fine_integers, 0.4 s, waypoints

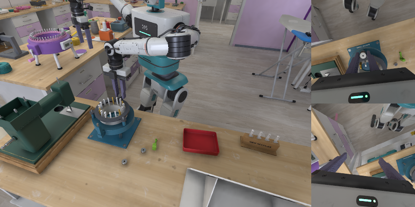R 375 -333 303, 0 0 -100, 0 100 0, 128. L 417 118 162, 0 0 -100, -42 91 0, 30. Base. Camera 744 759 685, -52 -57 -64, -75 66 2
37506,-33261,30281,5,-31413,-15,12800,41720,11839,16167,-6757,30657,-2,3025,0,0,0

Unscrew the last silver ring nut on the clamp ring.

37521,-33250,30290,6,-31414,-11,12800,41799,11786,16085,6289,30763,-52,3024,-3,-2,-3
